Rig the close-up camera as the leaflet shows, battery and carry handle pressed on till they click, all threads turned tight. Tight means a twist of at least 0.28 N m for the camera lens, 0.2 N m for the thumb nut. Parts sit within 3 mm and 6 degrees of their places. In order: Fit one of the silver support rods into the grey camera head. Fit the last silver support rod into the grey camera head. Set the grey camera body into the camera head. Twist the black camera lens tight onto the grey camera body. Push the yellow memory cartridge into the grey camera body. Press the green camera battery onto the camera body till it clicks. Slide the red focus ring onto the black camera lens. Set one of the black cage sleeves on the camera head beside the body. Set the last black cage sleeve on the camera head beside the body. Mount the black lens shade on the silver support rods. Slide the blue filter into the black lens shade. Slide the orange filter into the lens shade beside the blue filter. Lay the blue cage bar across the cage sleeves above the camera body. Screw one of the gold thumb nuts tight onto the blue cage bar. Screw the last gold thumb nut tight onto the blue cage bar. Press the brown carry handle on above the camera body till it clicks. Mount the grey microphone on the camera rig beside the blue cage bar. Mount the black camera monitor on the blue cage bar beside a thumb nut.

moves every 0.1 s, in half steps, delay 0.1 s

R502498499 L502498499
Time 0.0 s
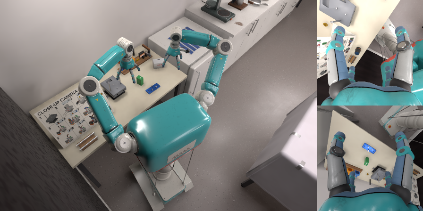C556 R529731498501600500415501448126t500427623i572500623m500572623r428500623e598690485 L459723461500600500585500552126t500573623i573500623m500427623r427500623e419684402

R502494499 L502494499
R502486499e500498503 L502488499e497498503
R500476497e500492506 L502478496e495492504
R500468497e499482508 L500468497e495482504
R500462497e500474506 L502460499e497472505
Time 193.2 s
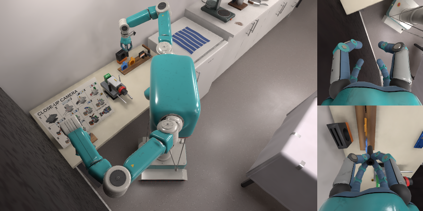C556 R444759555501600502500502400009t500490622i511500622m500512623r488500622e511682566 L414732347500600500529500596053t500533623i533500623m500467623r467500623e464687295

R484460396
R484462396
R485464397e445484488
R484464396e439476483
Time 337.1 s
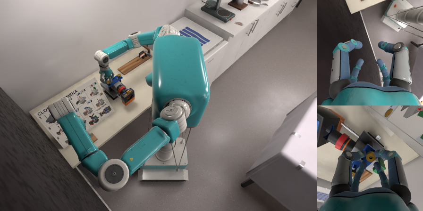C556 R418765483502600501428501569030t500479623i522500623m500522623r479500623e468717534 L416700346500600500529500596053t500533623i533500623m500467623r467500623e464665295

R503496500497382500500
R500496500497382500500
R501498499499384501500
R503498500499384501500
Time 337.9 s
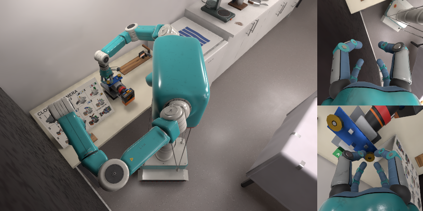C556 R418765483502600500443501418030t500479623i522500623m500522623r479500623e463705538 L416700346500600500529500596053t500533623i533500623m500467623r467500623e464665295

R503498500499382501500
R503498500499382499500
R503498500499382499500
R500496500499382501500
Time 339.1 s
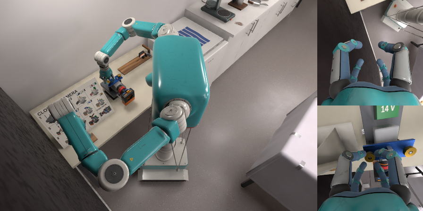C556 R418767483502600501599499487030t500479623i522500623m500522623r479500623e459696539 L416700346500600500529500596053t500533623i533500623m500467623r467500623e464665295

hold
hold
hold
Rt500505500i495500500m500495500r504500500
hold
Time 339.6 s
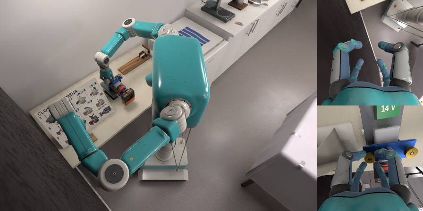C556 R418768483502600501599499487029t500479623i522500623m500522623r479500623e459697539 L416700346500600500529500596053t500533623i533500623m500467623r467500623e464665295

Rt500501500m500495500r505500500
Ri500500499m500495500r505500500
Rm500497500r499500500
Rt500508497i491500497m500493497r507500497
Rt500513495i484500494m500487493r513500493
Rt500513494r514500493
hold
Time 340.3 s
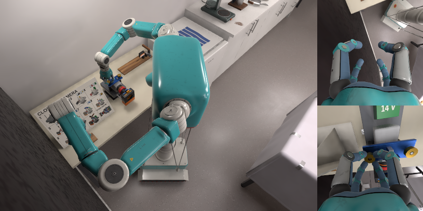C556 R418768483502600501599499487021t500481624i518500623m500515623r484500623e459697539 L416700346500600500529500596053t500533623i533500623m500467623r467500623e464665295

Ri486500493
R500496500500524500500m500488493
R500496500500568500500i485499493m500487493r513499493
R501496501501600501500
R501496501501610501500
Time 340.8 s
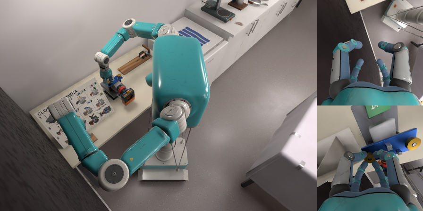C556 R418768483501600500585499447021t500481623i518500623m500515623r484500622e460699539 L416700346500600500529500596053t500533623i533500623m500467623r467500623e464665295

R501496501503612500500
R501496501503614500500t500514493i484499492m500486492r515499492
R503498503501614501500t500515493i482499491m500484491r517499491
R503496503501612501500t500516492i481499490m500483490r518499490
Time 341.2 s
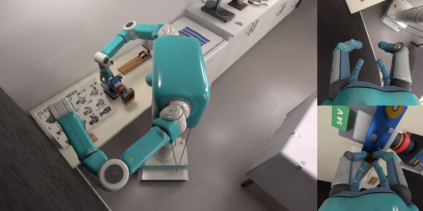C556 R418768483501600501519500402020t500481623i517500623m500515622r484500622e462703539 L416700346500600500529500596053t500533623i533500623m500467623r467500623e464665295

R504496501501612499500i481499490r518499490
R504496501501612499500i482499490r518499490
R506496503503614500500i482498490r518498490
R507496501501612501500i482498490m500483491r518498490
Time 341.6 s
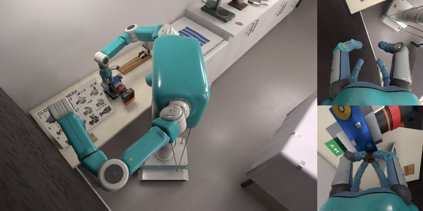C556 R417768483501600501449501414020t500481623i517500623m500515622r484500622e463706538 L416700346500600500529500596053t500533623i533500623m500467623r467500623e464665295

R507496501501612501500i482498490r518498490
R507496501501612499500i482498490r518498490e510520493
R507496498501612499500i482498490r518498490
R507498498501612499500i482498490r518498490
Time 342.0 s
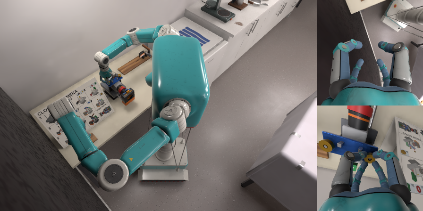C556 R417768483501600501402502479020t500482623i517500623m500515622r484500622e466711537 L416700346500600500529500596053t500533623i533500623m500467623r467500623e464665295

R507496498501612501500i482498490r518498490
R507496498501612501500i482498490r518498490
R507496496500612500500i481498490r517498490
R506496494500612500500i481498490r517498490
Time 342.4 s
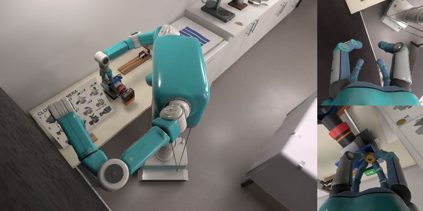C556 R418768484501600501418500558020t500482623i518500623m500515622r484500622e468717534 L416700346500600500529500596053t500533623i533500623m500467623r467500623e464665294

R506498494501612499500i481498490r517498490
R504496496501612499500i481497491r517498491
R503496494501612501500i481497491r517497491e512530479
R503498494501612501500i481497490r517497491
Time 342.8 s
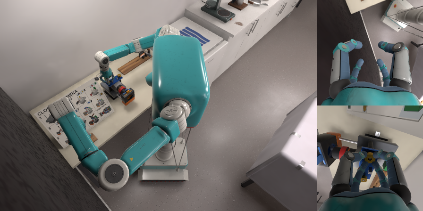C556 R418768484502600501487500599020t500482623i518500623m500515622r485500622e471724530 L416700346500600500529500596053t500533623i533500623m500467623r467500623e464665295

R501498496501612501500i481497490r517497491
R501498496501614501500i481497490r517497491
R500498497500588500500i481497490m501484491r516497491
R500498497500544500500i481497490m501484491r516497491
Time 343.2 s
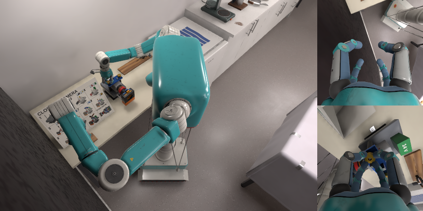C556 R418768483501600501563499578020t500482623i518500623m500515622r485500622e475731524 L416700346500600500529500596053t500533623i533500623m500467623r467500623e464665295

Ri481497490m501484491r516497491
Ri481497490m501484491r516497491
Ri481497490m501484491r516497491
Rt500508497i490498496m500491496r509498496
Rt500499500i499500500m500499500r501500500
Rt500498500i501500500m500501500r499500500
Rt500497500i502500500m500502500r498500500
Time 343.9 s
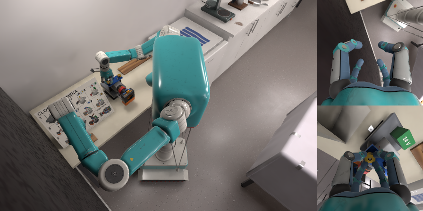C556 R418768483501600501571499570022t500481624i518500623m500516623r484500623e475733522 L416700346500600500529500596053t500533623i533500623m500467623r467500623e464665295

Ri502500499m500502499r498500499
hold
Ri501500500m500501500
Rm500501500
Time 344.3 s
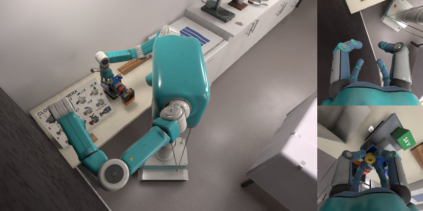C556 R418768483501600501571499570028t500478624i521500623m500519623r481500622e475733522 L416700346500600500529500596053t500533623i533500623m500467623r467500623e464665295

R503492500
R501482501i499500500e498502493
R500480500500476500500i499500500m500502500r498500500e493494502
R501488499500432500500i500500501r498500501e489480520
R501494501499400501500i501500500r498500501e485470533
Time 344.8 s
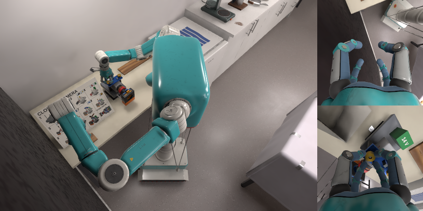C556 R418766483501600501561499579029t500478624i521500623m500520622r481500622e474731523 L416700346500600500529500596053t500533623i533500623m500467623r467500623e464665295

R501496501497390500500m500501501r498500501e480454544
R503498500499388499500e477448544
R501498501499388499500
R501498499497388500500
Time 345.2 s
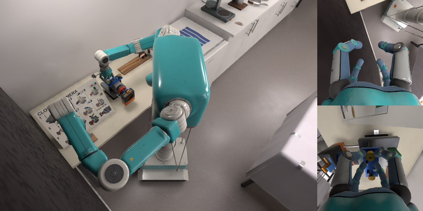C556 R418766483501600501495499600030t500478624i522500623m500521623r479500623e471724530 L416700346500600500529500596053t500533623i533500623m500467623r467500623e464665295

R501496499497390500500
R503496500497388500500
R501498501499388501500
R500498500499388501500
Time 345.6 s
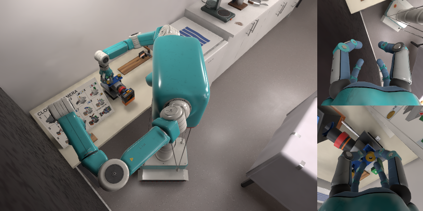C556 R418766483501600500423501564030t500478624i522500623m500522623r479500623e468717534 L416700346500600500529500596053t500533623i533500623m500467623r467500623e464665295

R500496500499388499500e485466513
R501496501499388499500
R503498500499388499500
R503498500497388500500
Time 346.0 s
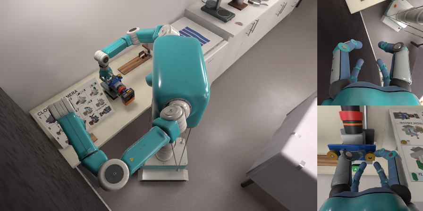C556 R418766483502600501403502477030t500478624i522500623m500522623r479500623e465709537 L416700346500600500529500596053t500533623i533500623m500467623r467500623e464665295

R501496499499388501500
R503496500499388501500
R500496500499388499500
R500498500499388499500
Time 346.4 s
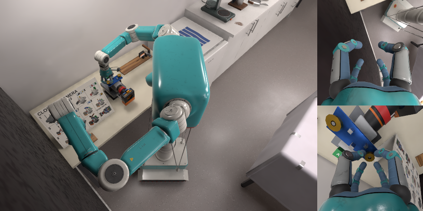C556 R418766483501600501442501419030t500478624i522500623m500522623r478500623e463706538 L416700346500600500529500596053t500533623i533500623m500467623r467500623e464665295

R501498501499388501500
R503498500499388501500
R503496500499388499500
R501496499499388499500
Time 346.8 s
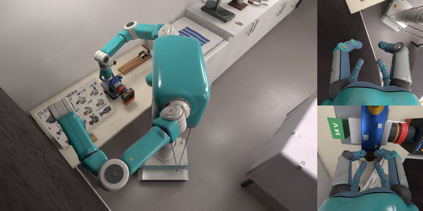C556 R418766483501600501520501402030t500478624i522500623m500522623r478500623e462701539 L416700346500600500529500596053t500533623i533500623m500467623r467500623e464665295

R501496499497388500500
R503498500497388500500
R501498501499388501500
R503500500499412501500
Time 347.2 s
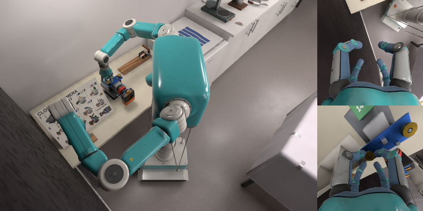C556 R418766483502600500585499448030t500478624i522500623m500521623r478500623e460698539 L416700346500600500529500596053t500533623i533500623m500467623r467500623e464665295

R501504499500454500500
R503508500
R500508500
R501506501
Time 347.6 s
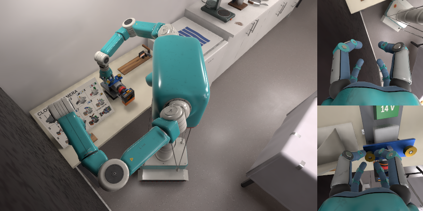C556 R418767483501600501599499486030t500478624i522500623m500521623r478500623e460697539 L416700346500600500529500596053t500533623i533500623m500467623r467500623e464665295

hold
hold
hold
Rt500507499i496500500m500494499r505500500
hold
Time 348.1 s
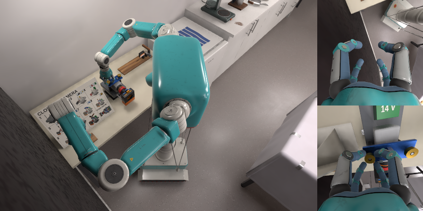C556 R418768483501600501599499486030t500478624i522500623m500521623r479500623e460697539 L416700346500600500529500596053t500533623i533500623m500467623r467500623e464665295

Ri496500500m500495500r505500500
Rt500500499i495500500m500501500r505500500
Rt500502499i499500499m500498499r502500499
Rt500508496i492500496m500490495r509500495
Rt500513494i485500492m500483492r516500491
Rt500515493i481500490m500481490r520500489
